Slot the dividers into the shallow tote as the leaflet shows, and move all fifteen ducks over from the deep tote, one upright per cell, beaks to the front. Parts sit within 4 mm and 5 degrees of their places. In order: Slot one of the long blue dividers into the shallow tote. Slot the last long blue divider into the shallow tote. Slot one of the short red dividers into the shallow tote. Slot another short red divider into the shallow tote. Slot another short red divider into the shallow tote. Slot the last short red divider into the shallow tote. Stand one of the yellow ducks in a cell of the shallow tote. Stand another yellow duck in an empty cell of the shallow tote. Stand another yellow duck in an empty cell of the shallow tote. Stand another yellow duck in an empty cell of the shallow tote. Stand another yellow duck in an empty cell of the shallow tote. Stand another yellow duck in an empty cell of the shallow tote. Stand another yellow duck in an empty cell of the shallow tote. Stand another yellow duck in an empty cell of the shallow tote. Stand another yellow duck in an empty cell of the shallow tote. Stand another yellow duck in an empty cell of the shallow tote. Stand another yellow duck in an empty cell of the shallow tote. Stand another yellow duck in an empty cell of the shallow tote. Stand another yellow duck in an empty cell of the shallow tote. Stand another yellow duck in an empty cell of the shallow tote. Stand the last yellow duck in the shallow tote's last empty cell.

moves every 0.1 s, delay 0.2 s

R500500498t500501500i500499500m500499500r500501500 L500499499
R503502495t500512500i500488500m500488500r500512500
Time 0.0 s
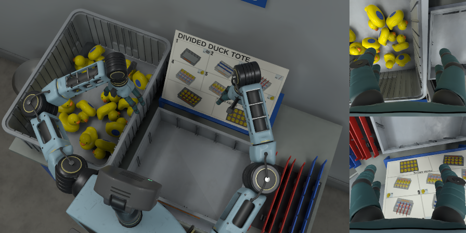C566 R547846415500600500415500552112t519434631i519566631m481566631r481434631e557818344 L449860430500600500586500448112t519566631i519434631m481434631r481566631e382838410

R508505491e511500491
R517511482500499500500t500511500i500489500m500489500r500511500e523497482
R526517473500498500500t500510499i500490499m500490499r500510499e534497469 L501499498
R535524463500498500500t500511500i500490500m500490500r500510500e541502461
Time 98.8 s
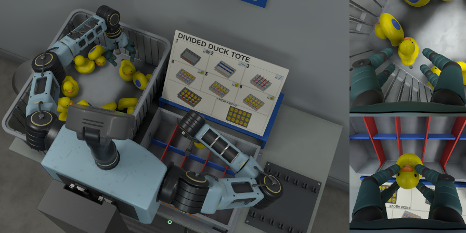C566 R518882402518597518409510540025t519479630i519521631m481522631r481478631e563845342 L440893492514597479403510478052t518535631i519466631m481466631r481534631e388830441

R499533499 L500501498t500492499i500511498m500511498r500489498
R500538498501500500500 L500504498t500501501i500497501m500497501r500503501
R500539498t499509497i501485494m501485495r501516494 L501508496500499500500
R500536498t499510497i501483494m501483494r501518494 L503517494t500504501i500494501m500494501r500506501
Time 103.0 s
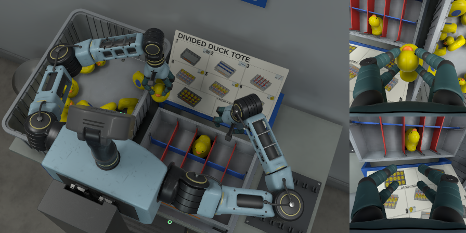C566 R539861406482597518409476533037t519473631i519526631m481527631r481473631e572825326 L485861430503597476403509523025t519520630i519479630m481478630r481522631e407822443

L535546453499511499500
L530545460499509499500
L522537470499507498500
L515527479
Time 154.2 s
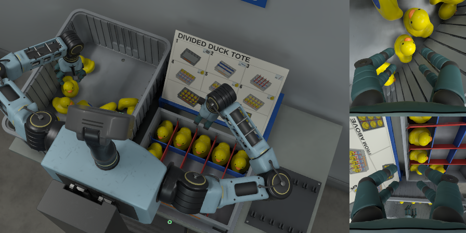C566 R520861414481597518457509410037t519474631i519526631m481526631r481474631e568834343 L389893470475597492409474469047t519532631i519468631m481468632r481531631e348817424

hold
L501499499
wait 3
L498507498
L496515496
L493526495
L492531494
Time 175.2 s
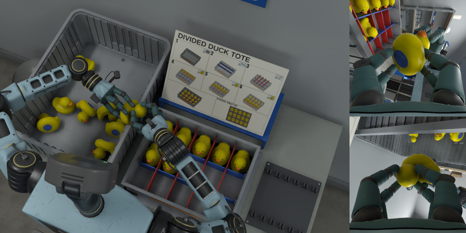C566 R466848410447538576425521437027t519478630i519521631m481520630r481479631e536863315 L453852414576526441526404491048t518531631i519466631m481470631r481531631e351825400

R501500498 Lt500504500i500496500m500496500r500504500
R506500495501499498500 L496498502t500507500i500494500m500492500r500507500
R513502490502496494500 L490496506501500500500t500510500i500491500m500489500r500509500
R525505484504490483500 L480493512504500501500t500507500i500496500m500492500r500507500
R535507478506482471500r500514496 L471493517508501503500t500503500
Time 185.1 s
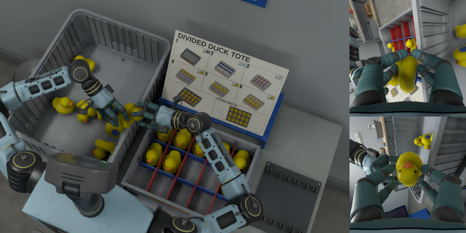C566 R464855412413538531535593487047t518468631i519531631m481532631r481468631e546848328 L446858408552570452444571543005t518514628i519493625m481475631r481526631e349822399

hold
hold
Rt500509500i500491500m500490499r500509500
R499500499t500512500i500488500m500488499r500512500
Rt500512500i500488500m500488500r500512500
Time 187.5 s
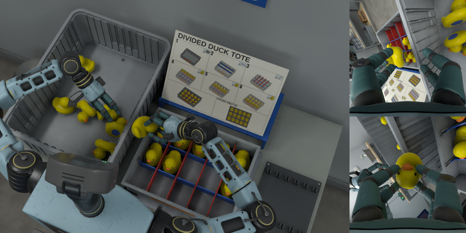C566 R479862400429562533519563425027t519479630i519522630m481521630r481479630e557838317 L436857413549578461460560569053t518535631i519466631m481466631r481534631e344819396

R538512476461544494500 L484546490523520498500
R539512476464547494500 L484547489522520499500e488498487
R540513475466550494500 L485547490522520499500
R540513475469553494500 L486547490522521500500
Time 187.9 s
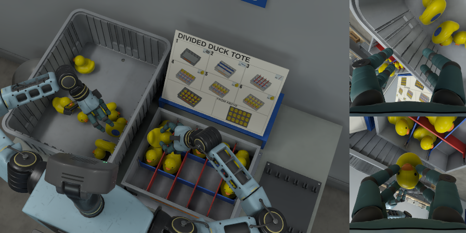C566 R491867393447578533481527406027t519479630i519522630m481521630r481479630e562831311 L431872411545585471479542588053t518535631i519466631m481466631r481534631e339819391

R540513475472556493500 L488547489521521501500
R541514475476558493500 L494544490518518502500
R541514475480560492500 L500540492515515502500
R541515475485561491500 L505531494510510501500
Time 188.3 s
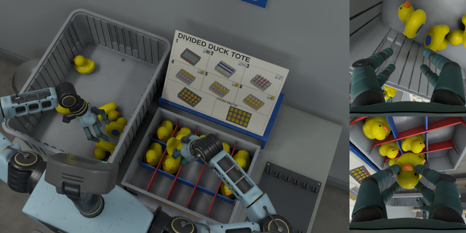C566 R507872382477593529420498440027t519479630i519522630m481521630r481479630e564827305 L426890408539591483504517599053t518535631i519466631m481466631r481534631e337820388

R540515475489562491500 L506522495
R537515477493559490500e501499494 L504511497
R531516480496553491500e500501498
R523515485499541492500
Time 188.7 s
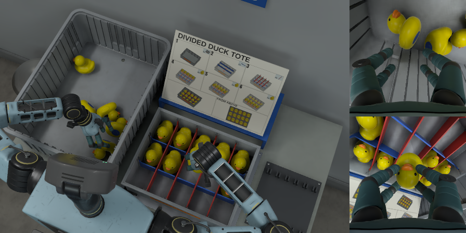C566 R519877375502597523400502500027t519479630i519522630m481520630r481479630e564826301 L428897407537592486511510599053t518535631i519466631m481466631r481534631e339824389

R515513490500528494500
R508509494500515496500
hold
R500501498500502499500t499507498i501488496m501490497r501509497
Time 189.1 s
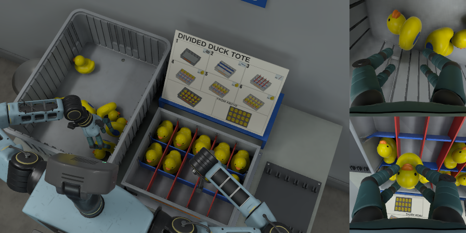C566 R526882370518597518408510539027t519479630i519522630m481520630r481479630e564827300 L428898407537592487511510599053t518535631i519466631m481466631r481534631e339824389

Ri501488496m501490497r501509497
R499499499i501488496m501490497r501510497
Ri501488496m501490497r501510497
hold
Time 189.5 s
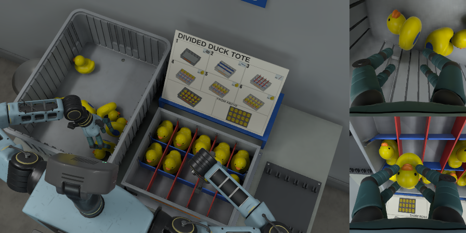C566 R526882370519597518409510540028t519478630i519522630m481521630r481479630e564827301 L428897407537592487511510599053t518535631i519466631m481466631r481534631e339824389

hold
R500500500
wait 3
R499507499 L500500499t500501500i500499500m500498500r500501500
R499516500 L500501500
R499528500
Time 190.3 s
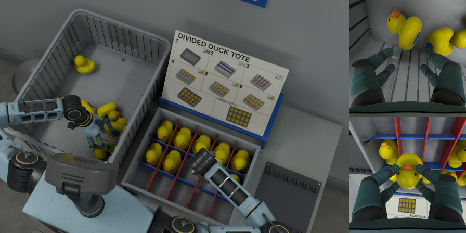C566 R526883370519597518409510540028t519478630i519522630m481521630r481479630e564827301 L428898407537592487511510599053t518535631i519466631m481466631r481534631e339824389

R500536500 L501502499
R500539499i501487496m501488496r501511497 L503507498501499502500
R500538499t500509497i501485495m501486495r501513496 L506514497502499504500
R500534498t500510497i501483494m501484494r501515495 L509523496503499505500
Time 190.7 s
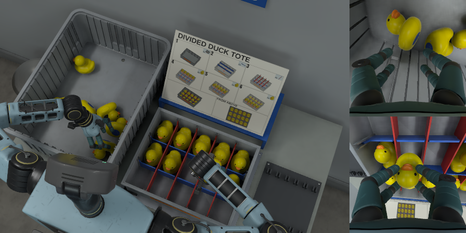C566 R526892371519597518409510540028t519478630i519522630m481521630r481479630e562832301 L428898407537592487511510599054t518535631i519465631m481464631r481535631e339825390

R500529498t500511497i501483494m501484494r501516495 L512530496503499506500
R499523498m501484494r501516494 L511529496
R499518499t499507498i501489496m501490497r501510497 L508523497502499502500
R500512499i501489496m501490497r501509497 L505516497
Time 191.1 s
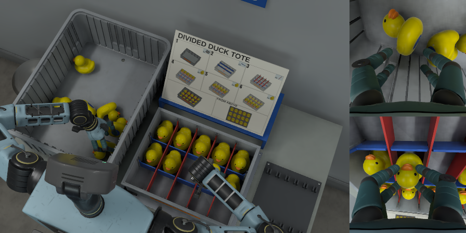C566 R526905371518597518409510540027t519478630i519522630m481520630r481479630e561835301 L432908406531594490509508599054t518535631i519465631m481464631r481535631e345831393

R500508499i501488496m501490497r501509497 L503511497
Ri501488496m501489496r501510497
Rt500508498i501488496m501489496r501511497
Rt500509498i501486496m501487496r501513496
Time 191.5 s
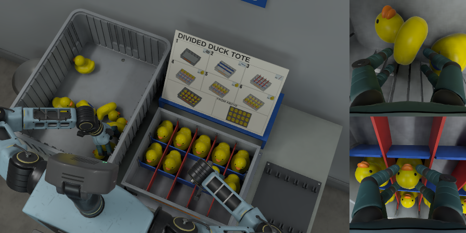C566 R526908371519597518409510540028t518478630i519522630m481521630r481479630e560837301 L433912405531595491508507599054t518535631i519465631m481464631r481535631e347833393

Rt500511497i501484495m501485495r501515495
Ri501483494m501484494r501516494
Ri501483494m501484494r501516494
R500502499t500506499i500491498m500492498r500508498 Lt500488500i500512500m500512500r500488500
Rt500499500i500501500m500501500r500499500 L501500500
Rt500498500i500502500m500502500r500498500 L501501500t500488499i500512500m500512499r500488500
Rt500497500i500503500m500503500r500497500 Lt500499499i500501500m500502499r500499500
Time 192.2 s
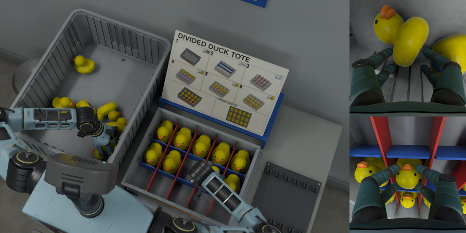C566 R526908371519597518409510540027t519478630i519521630m481521630r481479630e560837301 L433913405531595491508507599045t518530631i519469631m481468632r481531631e347834393

R499497498 L500501499t500495498i500509498m500506498r500495498
R498489497 Lt500490497i500517495m500512496r500488496
R494476496499495501500 L499496499t500487496i500522493m500517494r500483494
R489462495498488503500 L498489499i500521494r500487496
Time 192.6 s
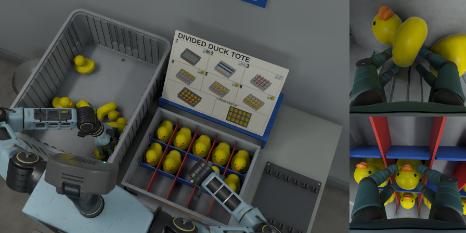C566 R526908370518597518409510540034t519475631i519524630m481524630r481475630e560836301 L434913405531595491508507599039t518527631i519472631m481479630r481521630e347834393

R480451497498478505500i500501500m500502500r500499500 L496478500499498500500t500485497i500522494m500510497r500491497
R469446503498467507500t500499501m500502501e506482507 L494467501497496499500m500504499
R459446509499460509500i500502501m500502501r500498501e504485516 L493460501492488497500
R452448513500457509500m500502501 L493459502484477495500r500499500
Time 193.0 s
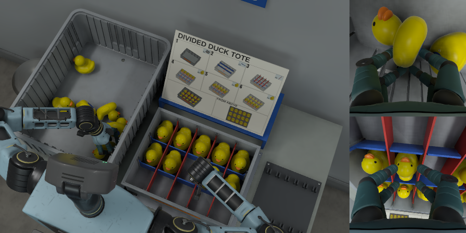C566 R519893370509598520402506518034t519474631i519525630m481525630r481475630e563831301 L432907405532594491506508600037t518526631i519473631m481493625r481508626e345831393

R448450516503456510500 L494461502476468493500
R447451517505456510500 L495462502471464493500
R447451517508456510500 L497463502469463494500
R447451517510456509500 L500463502467464495500
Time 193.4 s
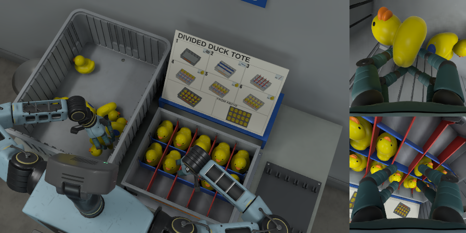C566 R502875376488597521406496467037t519474631i519527631m481526631r481473631e562829310 L431893406542589481475531592037t518526631i519472631m481493625r481508626e339824389

R447451517512457509500 L502464501465466497500
R447451517514458510500 L503464501464467498500
R447451517516459510500 L503464501462468500500
R447452517518460510500 L503463501461470501500
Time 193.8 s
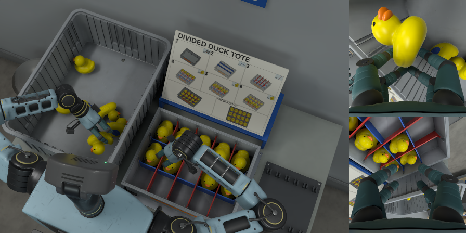C566 R484858383467592522435495424037t519474632i519527631m481526631r481473631e559828324 L431880406555577468445562555037t518526631i519472631m481493625r481508626e336820387

R447452517521461510500 L503463501460472502500
R447452517523462510500 L503463502459474503500e500494502
R448458517524464511500 L503465501459476504500
R448467516525466510500 L503468501461479505500
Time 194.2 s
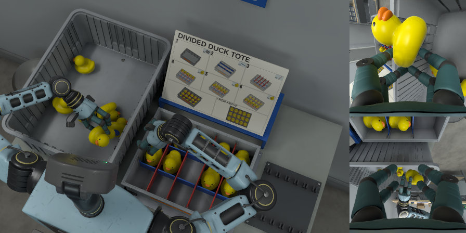C566 R465842390448582522476511403037t519474632i519527631m481526631r481473631e551827338 L432867407565562456431573500037t518526631i519472631m481493625r481508626e335818387

R455481514522473509500 L503473500467484504500
R465494510516482507500 L503479500475489503500
R478501505509491504500 L502487500484493502500
R489502502 L502493499
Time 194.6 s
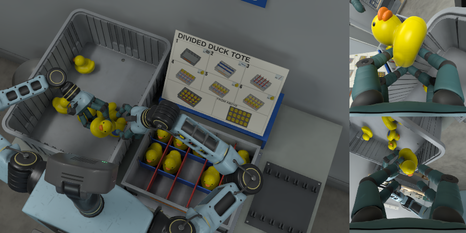C566 R450833395434572521506533406037t519474632i519527631m481526631r481473631e543828347 L433858407571548449431561461037t518526631i519472631m481493625r481508626e335817387

R496501499502499501500
hold
R501500499
hold
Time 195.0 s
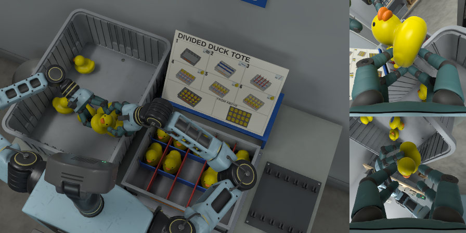C566 R446834397431570521511538408037t519474632i519527631m481526631r481473631e541829348 L433856407573544447432555452037t518526631i519472631m481493625r481508626e336818387

hold
hold
R501500498
L500500498
hold
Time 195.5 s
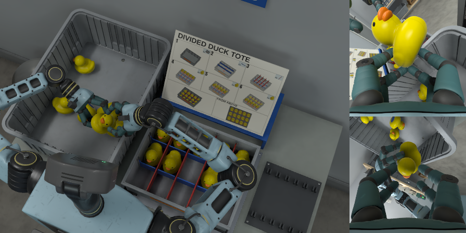C566 R446834397431570521511538408037t519474632i519527631m481526631r481473631e541830348 L433856407573544447432556452037t518526631i519472631m481493625r481508626e336818387

hold
L501499498
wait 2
R494507503498496500500t500495500i500505500m500505500r500495500
R488514507496493500500
R485517508
R486515505
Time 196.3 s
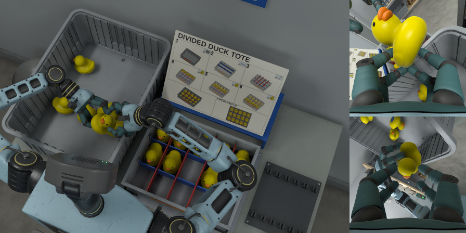C566 R445835397431570519513537408040t519472632i519528631m481528631r481472631e539830349 L434856407573544447432556452037t518526631i519472631m481493625r481508626e336818387

R489511502500499500500
R493508500
hold
hold
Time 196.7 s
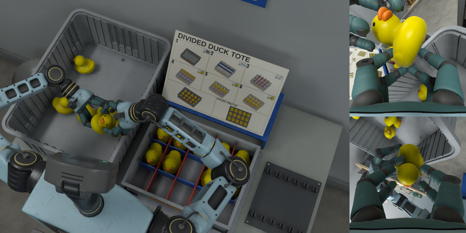C566 R440841400430570514517535408046t519469631i519531631m481531631r481468631e536832351 L433856407573544447432556452037t518526631i519472631m481493625r481508626e336818387

hold
R500500498
hold
hold
hold
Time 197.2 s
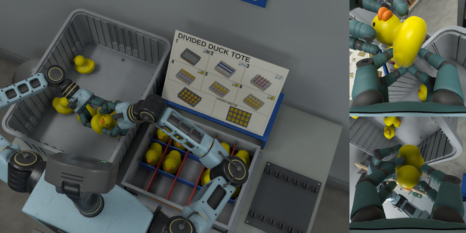C566 R439841400430570514517535408046t519469631i519531631m481531631r481468631e536832351 L433856407573544447432556452037t518526631i519472631m481493625r481508626e336818387

Rt500507500i500494500m500494500r500506500
R500500499t500513500i500488500m500488500r500512500
Rt500513500i500488500m500488500r500512500
Rt500506500i500493500m500495500r500507500
Rt500500499i500501500m500500499
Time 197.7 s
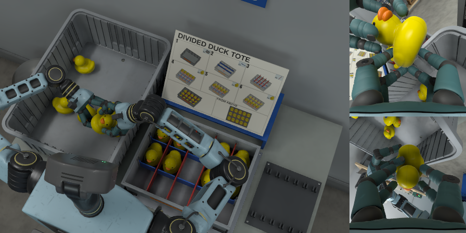C566 R439841400430570514517535408032t519477632i519525631m481525631r481475631e535832351 L433856407573544447432556452037t518526631i519472631m481493625r481508626e336818387

Rt500507497i500491497m500491497r500508497
Rt500512496i500484495m500483495r500515495
Rt500516495i500478492m500478492r500520492
Rt499511497i500485495m500485495r500513496 Lt500493498i500512497
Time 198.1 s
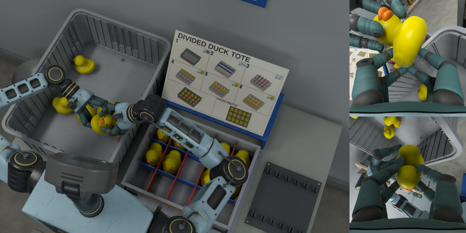C566 R439841400430570514517535408027t519480631i519522631m481522631r481479631e535832351 L433856407573544447432556452037t518526631i519473631m481493625r481508626e336818387

L500499499t500501500i500501500
Lt500502500i500498500m500498500r500502500
Lt500504500i500496500m500495501r500505501
L498498500t500510500i500490500m500482503r500518503
L494496503t500511500i500488500m500478505r500522504
L486492509499499502500t500505500i500494500m500479504r500521504
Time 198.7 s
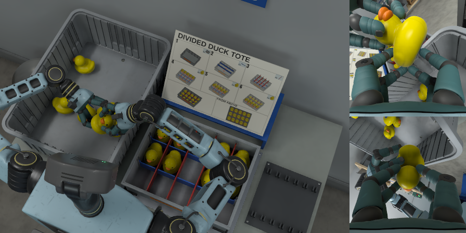C566 R439841400430570514517535408026t519480631i519522631m481522631r481479631e535832351 L433856407573544447432556452044t518529631i519470631m481490626r481510626e335817387

L477487515499498507500i500496500m500486503r500514503
R504501497 L468488521499495515500i500500499m500492501r500508501
R510502493501499499500 L463496526499491523500i500502500m500495501
R522507487504497496500 L461508529498487529500r500503500
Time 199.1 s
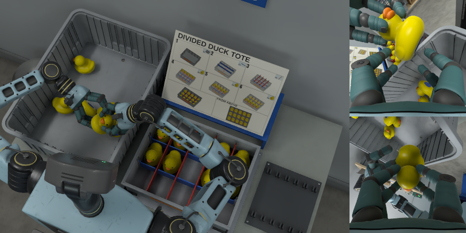C566 R440842400430570514517535408026t519480631i519522631m481522631r481479631e536832351 L426852412571549449429550450058t518536631i519462631m481467631r481533631e334815386

R536513483509494490500 L462519530499485532500
R548521480513490484500i500484495m500484495r500514496 L463526530500484532500
R557529481515487479500t500512496i500482494m500482494r500516495 L463529530501483531500
R562534481516484476500t500513495i500480493m500480493r500518493 L463530530502481530500
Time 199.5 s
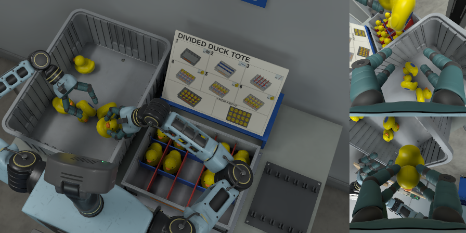C566 R450846395437576517526541412026t519480631i519522631m481522631r481479631e543832345 L413858423557571459425524438056t518536631i519464631m481465631r481535631e334814386

R564536482515483474500t500514495i500479492 L463531530504480529500
R565536482514482473500r500518493 L464531530506479529500
R565537482512481473500m500480492 L464531530507479528500
R565537482511480472500 L464531530508478527500
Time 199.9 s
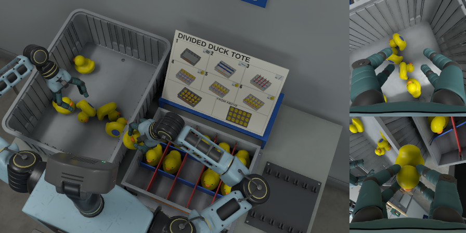C566 R472858388458588521554543428026t519480631i519522631m481522631r481480631e554830332 L400869435537589473437503422056t518536631i519464631m481465631r481535631e335815387

R566537482509480472500 L465533529510477526500
R563536483507481473500 L469535525511477524500
R557535484505482474500 L476537519511480521500
R546532487504484478500 L485535512509485516500e506506506
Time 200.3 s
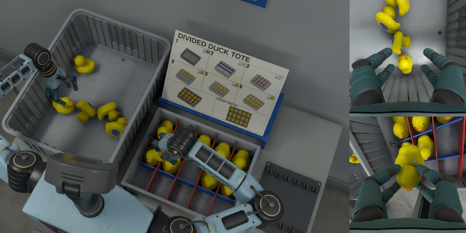C566 R491870383479595524578531445025t520480631i519522631m481521631r481480631e561827318 L389879445517598488457496410056t518536631i519464631m481465631r481535631e337816389

R532527491502488484500 L492529506507491510500
R519519494501493490500 L497520502504495505500
Rt499511497i500482494m500483495r500515495
Rt499509498i500485495m500486496r500512496
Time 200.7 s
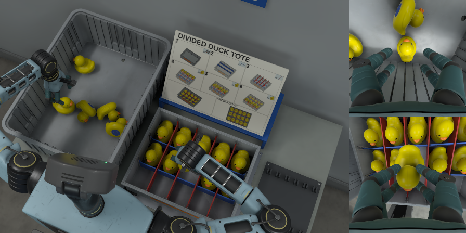C566 R507881378498597526592512462025t520480631i519522631m481521631r481480631e563826311 L383891450501600499474499403056t518536631i519464631m481465631r481535631e338818390

hold
hold
R500508499500500499500t499510497 L500500499t500495500i500504500m500504500r500496500
R500517499 Lt500496499i500506499m500506499r500494499
